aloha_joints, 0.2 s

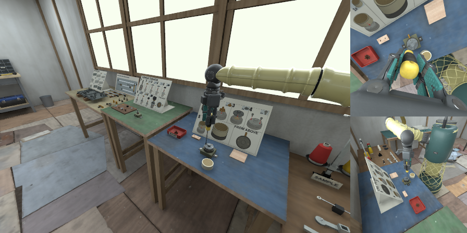R joints 123 37 69 95 -64 -88 -50, 760 -145 222, 0 0 -100, -98 -21 0, 31. Torso joints 495. Base. Camera 141 4 553, 89 4 -46, 5 -100 0
[2.154, 0.643, 1.202, 1.655, -1.119, -1.539, -0.869, 0.28, 0.495, 0.000, 0.000, 0.000]

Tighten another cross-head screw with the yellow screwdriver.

[2.193, 0.625, 1.135, 1.649, -1.078, -1.504, -0.430, 0.19, 0.495, 0.000, 0.000, 0.000]
